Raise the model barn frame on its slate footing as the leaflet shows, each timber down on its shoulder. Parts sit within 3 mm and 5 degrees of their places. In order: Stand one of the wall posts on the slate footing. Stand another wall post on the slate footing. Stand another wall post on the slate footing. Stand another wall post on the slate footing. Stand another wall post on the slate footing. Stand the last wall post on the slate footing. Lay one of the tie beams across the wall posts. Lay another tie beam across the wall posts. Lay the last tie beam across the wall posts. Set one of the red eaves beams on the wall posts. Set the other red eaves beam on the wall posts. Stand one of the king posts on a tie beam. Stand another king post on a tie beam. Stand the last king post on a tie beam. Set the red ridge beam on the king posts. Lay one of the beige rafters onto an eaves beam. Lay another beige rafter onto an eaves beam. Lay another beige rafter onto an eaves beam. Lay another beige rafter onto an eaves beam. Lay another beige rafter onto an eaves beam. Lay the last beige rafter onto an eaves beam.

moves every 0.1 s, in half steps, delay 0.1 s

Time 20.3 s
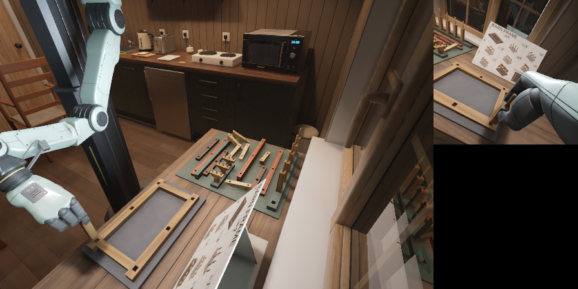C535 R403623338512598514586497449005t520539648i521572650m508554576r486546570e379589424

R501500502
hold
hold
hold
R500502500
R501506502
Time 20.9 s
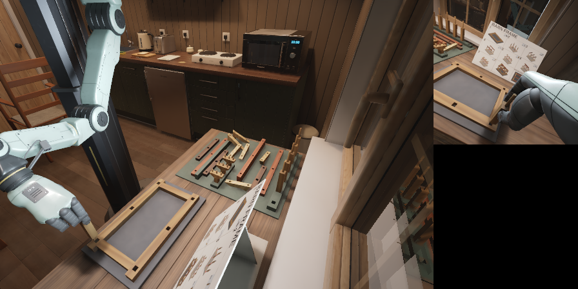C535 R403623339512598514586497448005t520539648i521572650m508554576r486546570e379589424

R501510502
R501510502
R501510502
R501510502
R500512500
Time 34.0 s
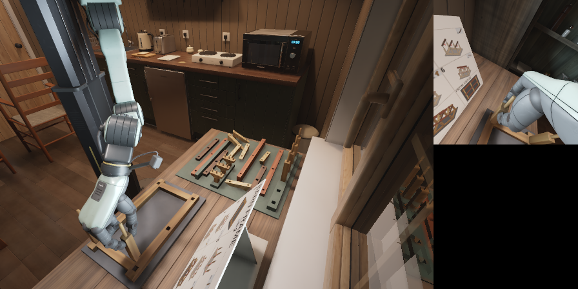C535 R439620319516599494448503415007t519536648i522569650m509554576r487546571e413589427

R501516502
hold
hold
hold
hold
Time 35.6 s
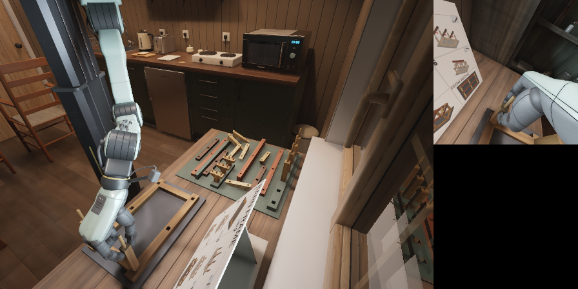C535 R439627318516598492448502414007t519536648i522569650m509554576r487546571e413590429

R500510500
R500510500
R500510500
R500512500
R500510500
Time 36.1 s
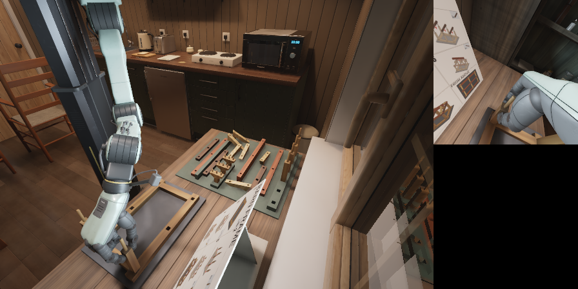C535 R440630318516598492448501414007t519536648i522569650m509554576r487546571e412591430

R500508503
hold
hold
R502502499
hold
R500502500
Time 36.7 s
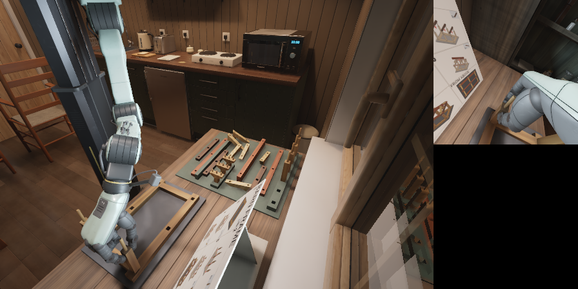C535 R439630318516598492448501414007t519536648i522569650m509554576r487546571e412591430

hold
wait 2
Rt501510498i502491497
R501500502t500499500i500499500
Ri500501500
hold
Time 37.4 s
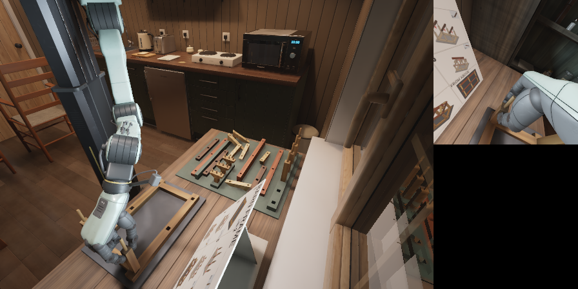C535 R439630318516598492448502414009t519534648i522570650m509554576r487546571e412591430

Rt500500499i500501500
Rt500499500
Rt500495500i499505500m500500501
R500498500t501491500i498513499m500501504r500501504
R500490500t501490501i498515500m500498508r500501506
R500482500t500494500m500499505
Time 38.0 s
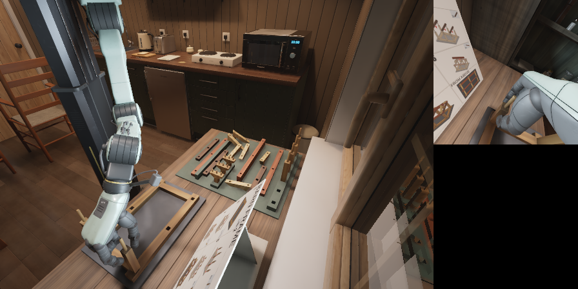C535 R440629318516598492448502414023t520526648i520582650m509554580r487546574e412591430

R500468500t500499500m499499507r500502505
R500454500t500502500i500501500m499500506
R500434500m500500503
R504418502m500500503
R522414513501496502500r500500501
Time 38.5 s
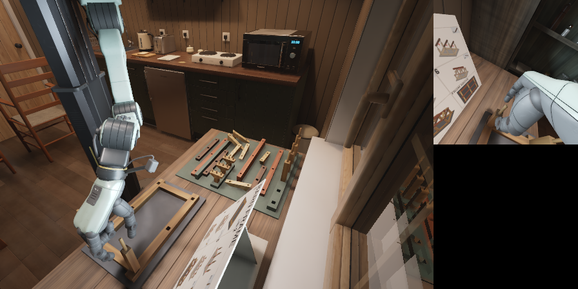C535 R440617318516598492448501414026t520525649i520587650m508553587r487548579e413589428

R543422529501488502500
R566442544500480500500
R579462554500472500500
R585480557500468500500
R585488557500468500500
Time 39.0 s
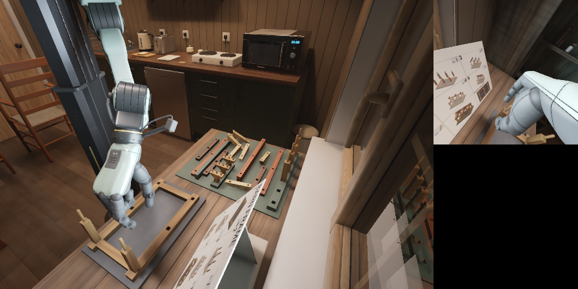C535 R458600330516599495467500406025t520526649i520587650m508552589r487548580e420588430

R586496558500466500500
R586500558500466500500
R586502558500466500500
R586502558500466500500
R586504558500466497500
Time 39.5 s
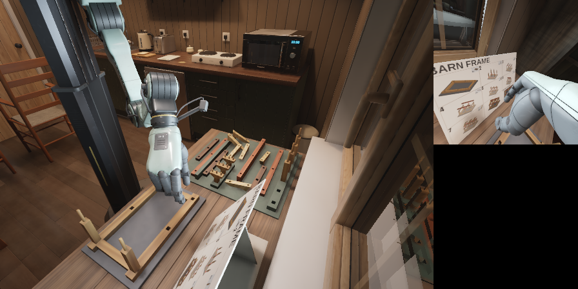C535 R479599345516599499495500400025t520526649i520587650m508552589r487548580e426590436

R587502557500466497500
R586502558502466499500
R586502558500466500500
R585502557499466498500
R587502557500466497500
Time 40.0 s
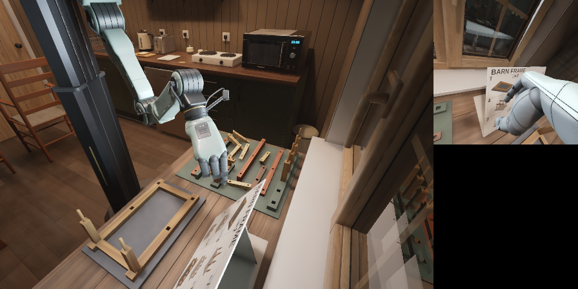C535 R505600363516599504531499405025t520526649i520587650m508552589r487548580e434590442

R586504558500468497500
R586504558499468498500
R586504558499466498500
R587500557500466497500
R585502557500466497500
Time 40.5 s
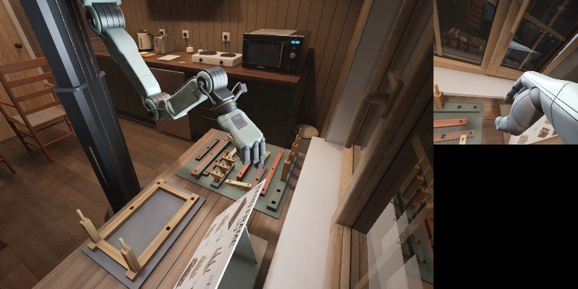C535 R529601379514599509559498419025t520526649i520587650m508552589r487548580e442587445

R585502557500466497500
R586504558500466497500
R587506557499468498500
R586510556499470498500
R585512557500474497500
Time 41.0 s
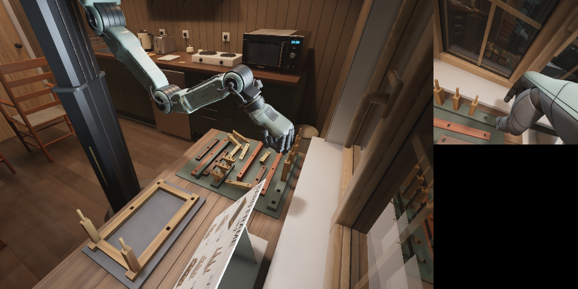C535 R551603394512599512580498440025t520526649i520587650m508552589r487548580e451581447

R574516550500482497500
R559522539500490497500
R533526524
R512526508
hold
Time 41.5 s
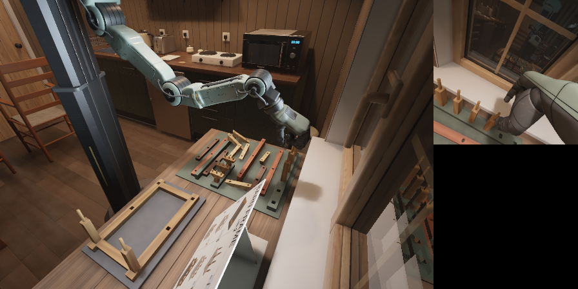C535 R567609404511598514586497450025t520526649i520587650m508552589r487548580e460574450

R497504497
R499500498
hold
hold
R500518500500502500500t500503500i500497500
R499540498t500505500i500495500
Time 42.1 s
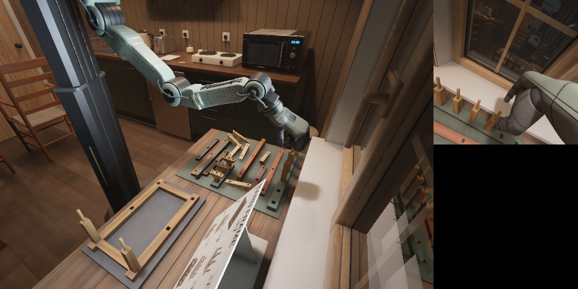C535 R567610404512598514586497449025t520526649i520587650m508552589r487548580e459574450

R499556498500502500500
R500562500t499504500i500495500
R498564501t500503500i501495500
R500558500t500503500i501495500
R500542500t500504500i501495500
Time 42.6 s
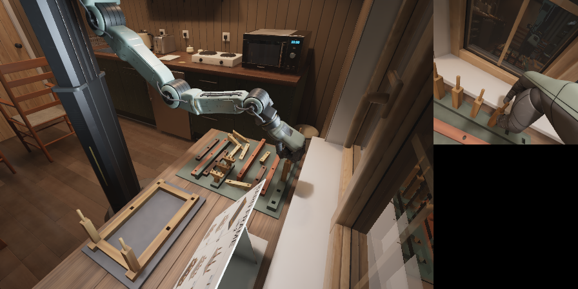C535 R566626404512598514586497448015t520532649i521580650m508552589r487548580e457577451

R500528500t500504500i500495500
R500514500t500504500i500495500
Rt500504500i500495500
Rt500504500i501495500
Rt500503499i501497499
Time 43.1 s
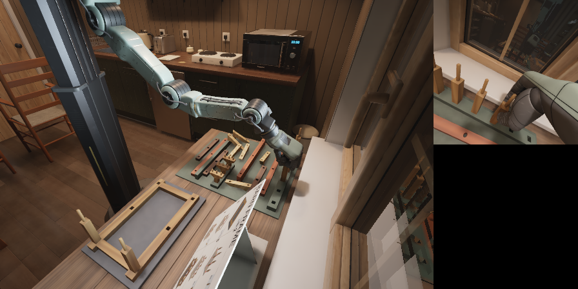C535 R566631404512598514586497448007t520537649i521574650m508553589r487548580e457577451

Rt501510497i502490496m500500497r500500497
Rt502517494i503483493m500500496r500500496
R500492500t502520493i503481493
R500484500t502519494m500500496r500500496
R500476500m500500496
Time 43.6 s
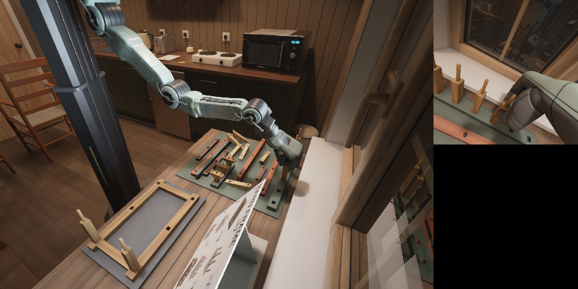C535 R566631404512598514586497448005t520539648i522572649m508553586r487548576e457577452

R498472501m500500496r500500497
R500472500m500500496r500501497
R500480500
R500488500m500500496r500501497
R500496500
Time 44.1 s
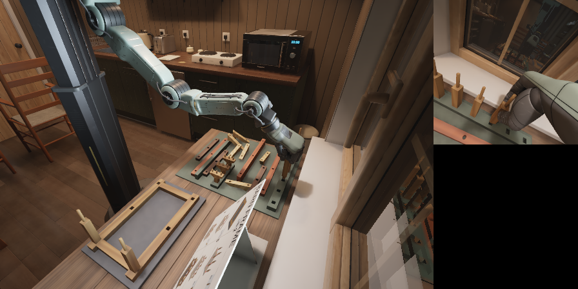C535 R566624404512598513585497448005t520539648i522572650m508553580r487549571e457577451

Rm500501497r500501497
hold
Rr500497500
Rr500498501
Rr500498501
Rr500498501
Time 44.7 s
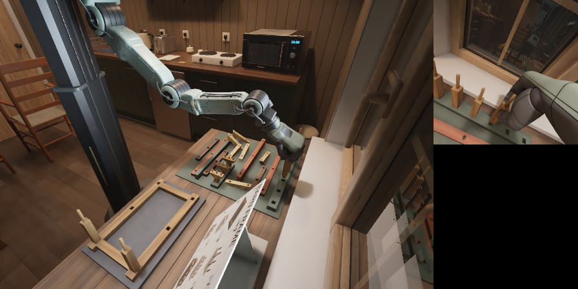C535 R566624404512598514586497448005t520539648i522572650m508554576r487548569e458577451

hold
Rr500498501
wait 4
R490488498
R478474495500502500500
R453470490500508500500
R427474485500514500500
